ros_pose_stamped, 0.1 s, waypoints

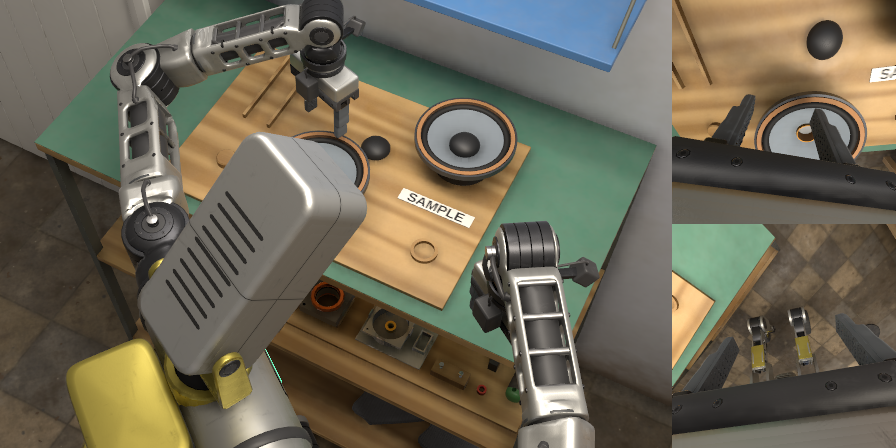R 392 -99 207, 0 0 -100, 0 -100 0, 110. L 379 408 120, -1 0 -100, 26 -97 0, 63. Base. Camera -12 -515 1279, 22 52 -83, 90 -43 -3
right_pose: {position: {x: 0.3916, y: -0.0988, z: 0.2068}, orientation: {x: -1.000, y: 0.001, z: -0.001, w: 0.000}}
right_gripper: {position: 0.1100}
left_pose: {position: {x: 0.3786, y: 0.4077, z: 0.1195}, orientation: {x: -0.991, y: -0.132, z: 0.006, w: 0.000}}
left_gripper: {position: 0.0634}
base: {forward: 0.0000, left: 0.0000, turn_left: 0.000}

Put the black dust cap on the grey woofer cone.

right_pose: {position: {x: 0.3912, y: -0.0987, z: 0.2067}, orientation: {x: -1.000, y: 0.001, z: 0.000, w: 0.000}}
left_pose: {position: {x: 0.4342, y: 0.3965, z: 0.0937}, orientation: {x: -0.973, y: -0.232, z: 0.000, w: 0.001}}
base: {forward: 0.0001, left: -0.0001, turn_left: -0.001}
